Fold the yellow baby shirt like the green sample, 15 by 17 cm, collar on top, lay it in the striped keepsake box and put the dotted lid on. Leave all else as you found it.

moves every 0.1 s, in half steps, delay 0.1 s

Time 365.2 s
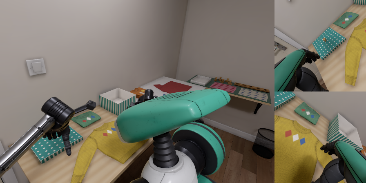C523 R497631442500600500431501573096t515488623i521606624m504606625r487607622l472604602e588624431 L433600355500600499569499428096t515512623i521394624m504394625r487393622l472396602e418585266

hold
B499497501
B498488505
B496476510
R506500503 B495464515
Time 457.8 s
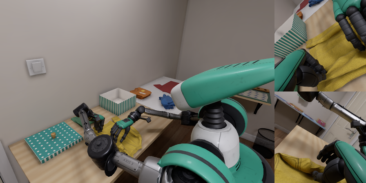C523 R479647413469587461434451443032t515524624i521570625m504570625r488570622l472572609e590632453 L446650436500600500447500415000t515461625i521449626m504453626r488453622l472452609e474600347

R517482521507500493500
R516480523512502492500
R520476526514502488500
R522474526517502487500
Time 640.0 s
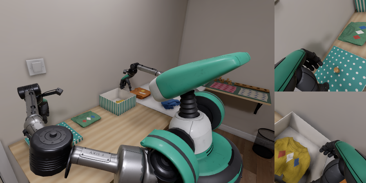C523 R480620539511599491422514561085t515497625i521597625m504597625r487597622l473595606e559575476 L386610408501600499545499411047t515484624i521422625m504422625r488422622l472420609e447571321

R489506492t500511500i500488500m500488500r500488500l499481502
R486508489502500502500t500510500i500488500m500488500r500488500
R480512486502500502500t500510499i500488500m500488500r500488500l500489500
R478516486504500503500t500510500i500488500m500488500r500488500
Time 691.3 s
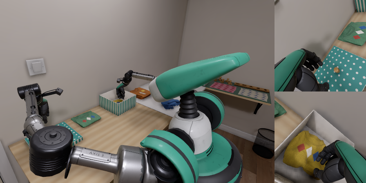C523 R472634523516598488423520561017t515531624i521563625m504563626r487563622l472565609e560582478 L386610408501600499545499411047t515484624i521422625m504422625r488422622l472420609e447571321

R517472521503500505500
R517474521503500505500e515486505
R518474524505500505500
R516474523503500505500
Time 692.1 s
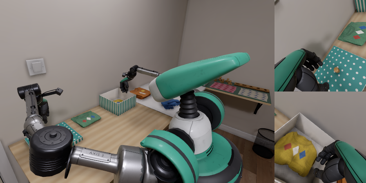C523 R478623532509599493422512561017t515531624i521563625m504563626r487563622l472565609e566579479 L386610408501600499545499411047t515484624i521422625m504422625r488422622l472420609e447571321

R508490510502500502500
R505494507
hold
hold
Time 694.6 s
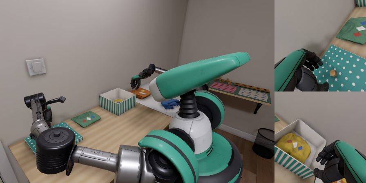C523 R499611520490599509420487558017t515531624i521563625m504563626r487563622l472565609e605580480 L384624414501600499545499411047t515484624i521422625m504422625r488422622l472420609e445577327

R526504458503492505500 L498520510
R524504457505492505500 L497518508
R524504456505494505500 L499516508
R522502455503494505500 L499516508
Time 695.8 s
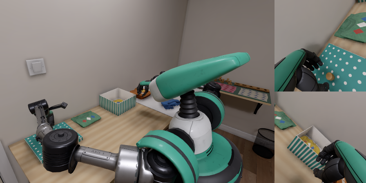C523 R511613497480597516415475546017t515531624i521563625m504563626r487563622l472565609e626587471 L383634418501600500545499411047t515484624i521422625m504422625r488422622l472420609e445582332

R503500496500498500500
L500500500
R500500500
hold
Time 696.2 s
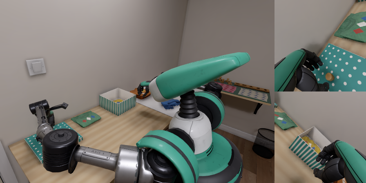C523 R512613496479596516414474545017t515531624i521563625m504563626r487563622l472565609e627587470 L383634419500600500545500411047t515484624i521422625m504422625r488422622l472420609e445582332

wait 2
R498498502500502500500t500494500i500505500m500506500r500506500l500506500
R493498505500506502500t500489500i500511500m500511500r500511500l500511500 L500500500
R488498508498510502500t500484500i500515500m500516500r500515500l500513500 L500502500
R482500511497514504500t500482500i500517500m500517500r500516500l500517500 L500506500
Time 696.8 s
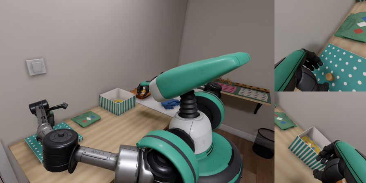C523 R511613496479596516415474545022t515528624i521565625m504565626r487566622l472568609e626587471 L383634419500600500545500411047t515484624i521422625m504422625r488422622l472420609e445582332

R477500516497518504500t500482500i500518500m500518500r500518500l500518498 L500506500
R472500521495520505500t500482500i500518500m500518500r500518500l500517496 L500508498
R467500525495524505500t500482500i500518500m500518500r500516500l500514495 L500508500e502494498
R465500524495526505500t500483498i500515498m500516499r500517500l500512494 L500510500e502496498
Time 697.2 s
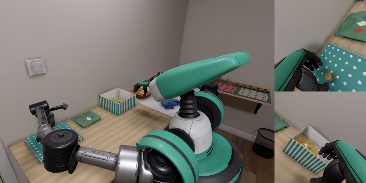C523 R507613500478596516422473557071t515504625i521590626m504590626r487590622l472592608e621586474 L383636419500600500545500411047t515484624i521422625m504422625r488422622l472420609e445583332

R463500526495530507500i500509498e454484520 L500510500
R460500530495532507500e446478519 L500512498
R458500531495532507500 L500510498502498500500
R458502531495534507500 L502512500
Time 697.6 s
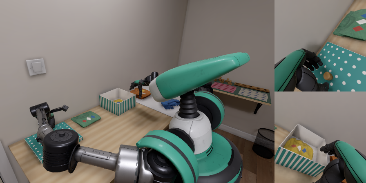C523 R499613506478596517437473573096t515488623i521602625m503605625r487607622l473601604e611583478 L383638419500600500545500411047t515484624i521422625m504422625r488422622l472420609e445583332

R458500531495534507500 L502512500
R458500531492534509500 L500512500
R460500530492534509500 L500512500
R463500528495534507500 L500512500
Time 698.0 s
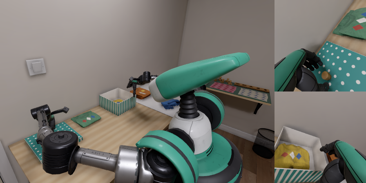C523 R490614513477596518458474587096t515488623i521602626m503606625r487607622l473601604e598580481 L383641419500600500546501411047t515484624i521422625m504422625r488422622l472420609e445584331

R465502524495530507500 L500510500
R470502523495530507500 L500510498
R472502523495530507500e448490497 L502508498
R472504523493530507500 L500506500
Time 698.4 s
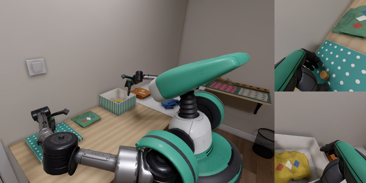C523 R483614518476595519480476595096t515488623i521602626m503606625r487607622l473601604e586579482 L383643419500600500546500411047t515484624i521422625m504422625r488422622l472420609e445585332

R472506523493530507500 L500506500
R472510523493532507500 L500506500
R472514523493534507500
R472514523493534507500 L500502500
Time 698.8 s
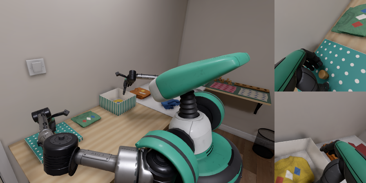C523 R477615524475595519503481598096t515488623i521602626m503606625r487607622l473601604e574578481 L383645419500600500546500411047t515484624i521422625m504422625r488422622l472420609e445586332

R472516523493534507500
R472518521492532509500
R474520520492530509500
R478520519493530507500
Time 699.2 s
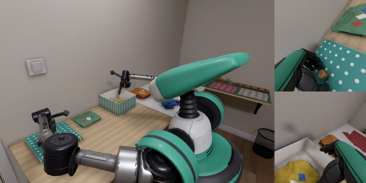C523 R471619529475595520528487595096t515488623i521602626m503606625r487607622l473601604e560580478 L383645419500600500546500411047t515484624i521422625m504422625r488422622l472420609e445586332

R481520517493528505500
R481522515493524505500
R485522514495518505500
R490522510497516504500
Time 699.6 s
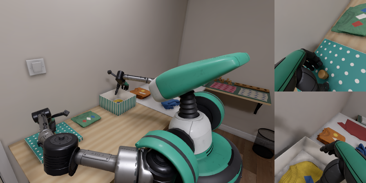C523 R467623532475595520545493589096t515488623i521602625m503606625r487607622l473601604e548582472 L383645419500600500546500411047t515484624i521422625m504422625r488422622l472420609e445586332

R492524509498512502500
R493528505498510502500
R495532505500508502500
R495534505500508502500
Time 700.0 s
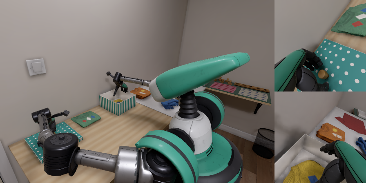C523 R465629534475595519555497584096t515488623i521602625m503606625r487607622l473601604e541585467 L383645419500600500546501411047t515484624i521422625m504422625r488422622l472420609e445586332

R497534506498506502500
R497532504498504502500
R499524504500504500500
R500516502
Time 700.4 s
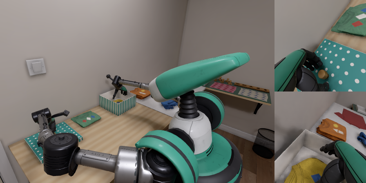C523 R464636535474595519558499581096t515488623i521602625m503606625r487607622l473602604e536589463 L383645419500600500546500411047t515484624i521422625m504422625r488422622l472420609e445586332

hold
hold
hold
R502500500
hold
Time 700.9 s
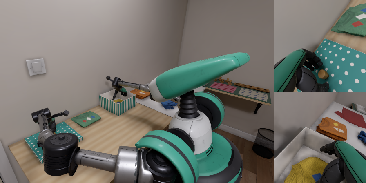C523 R464638536475595520559499581096t515488623i521602625m503606625r487607622l473602604e534590461 L383645419500600500546500411047t515484624i521422625m504422625r488422622l472420609e445586332

R500500500
hold
hold
hold
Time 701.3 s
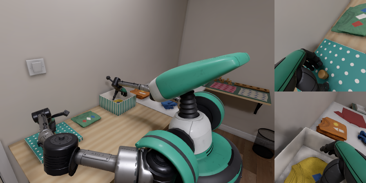C523 R463638536475595520559499581096t515488623i521602625m503606625r487607622l472602603e534590461 L383645419500600500546500411047t515484624i521422625m504422625r488422622l472420609e445586332

hold
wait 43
R502502500
R502504500500500502500
R504508503
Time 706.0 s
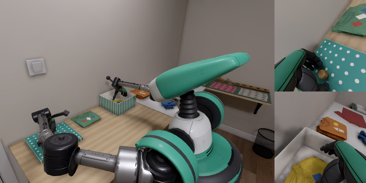C523 R464639536475595520559499581096t515488623i521604625m503606625r487607622l472603603e534590461 L383645419500600500546500411047t515484624i521422625m504422625r488422622l472420609e445586332

R504510503
R503512505
R504510503
R502510502
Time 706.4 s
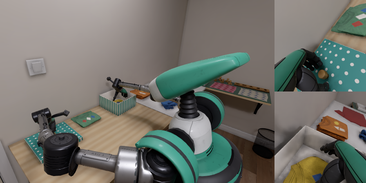C523 R464641536474595520559499581096t515488623i521604625m503606625r487607622l472603603e535591462 L383645419500600500546500411047t515484624i521422625m504422625r488422622l472420609e445586332

R504510503
R502510500
R502510500
R500512500
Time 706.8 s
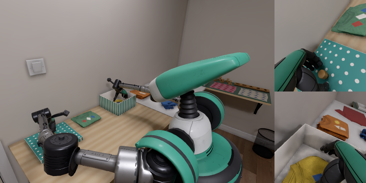C523 R465643537474595520559499581096t515488623i521604625m503606625r487607622l472603603e535592462 L383645419500600500546500411047t515484624i521422625m504422625r488422622l472420609e445586332

R500512500
R500512500
R500510500
R500510498
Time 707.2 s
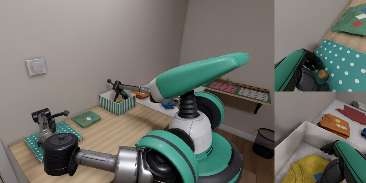C523 R465646537474595520559499581096t515488623i521604625m503606625r487607622l472603603e535594461 L383645419500600500546500411047t515484624i521422625m504422625r488422622l472420609e445586332

R500510498
R502510500
R500510500
R500512500
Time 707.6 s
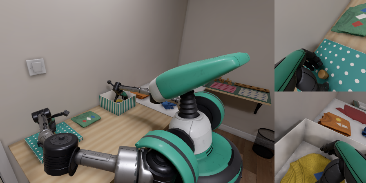C523 R465648537474595520559499581096t515488623i521604625m503606625r487607622l472603603e534595461 L383645419500600500546500411047t515484624i521422625m504422625r488422622l472420609e445586332

R500512498
R502510500
R500510500
R500510500
